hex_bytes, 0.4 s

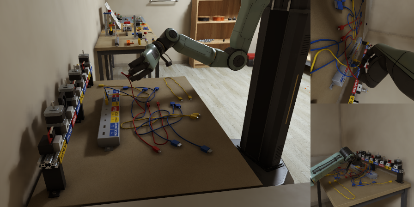R -114 331 942, -86 49 -14, 13 -6 -99, 0, tips 21 44 129, 27 68 132, 8 55 75, -14 52 67. Base. Camera 434, 0 43 90, 100 1 0

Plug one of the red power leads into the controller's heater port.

97A75D64AB688C2A10FEE8067ED80B802809816800800800800800800800800800
